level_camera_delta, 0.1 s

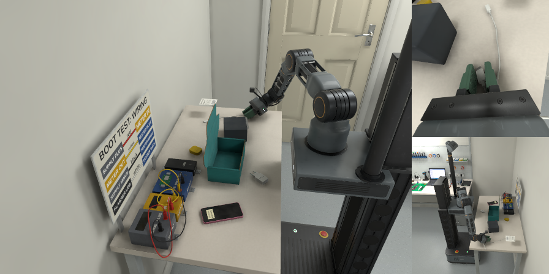R 187 834 1427, -84 49 -23, -27 0 96, 20. Base. Camera 1682, -2 56 83, 100 4 0

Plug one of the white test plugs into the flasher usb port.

R501501500497500510500 B500500500
